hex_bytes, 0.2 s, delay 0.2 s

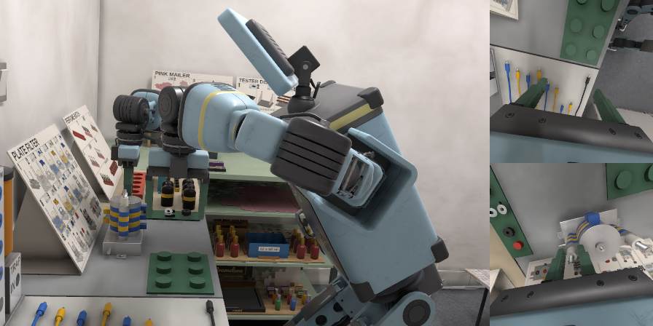R -274 352 1251, 0 100 0, 15 0 -99, 25. L -109 298 927, 0 100 0, 99 0 14, 88. Base. Camera 484, 2 20 98, 100 -9 0

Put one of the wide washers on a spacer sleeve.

80A7F269D7FA801863C62800800800800800800321800800800
